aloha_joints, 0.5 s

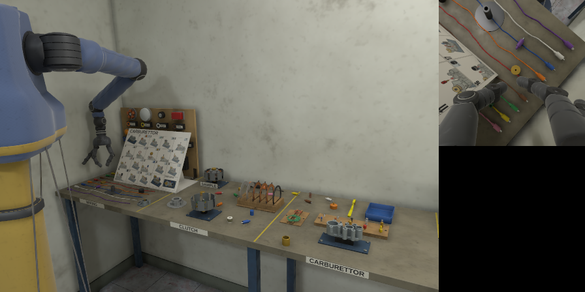R joints 86 22 -118 81 -68 10 58, 765 -137 114, -21 -3 -98, -2 100 -3, 70, tips 0 -20 177, 15 18 178, -15 126 155. Torso joints 930. Base. Camera -1207 -716 632, 97 -7 -22, -9 -100 -4
[1.498, 0.384, -2.057, 1.410, -1.190, 0.177, 1.019, 0.46, 0.000, -0.020, 0.177, 0.015, 0.018, 0.178, -0.015, 0.126, 0.155, 0.930, 0.000, 0.000, 0.000]

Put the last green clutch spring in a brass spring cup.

[1.517, 0.346, -2.115, 1.389, -1.143, 0.143, 0.790, 0.46, 0.000, -0.020, 0.176, 0.015, 0.019, 0.177, -0.015, 0.126, 0.156, 0.931, 0.000, 0.000, 0.000]
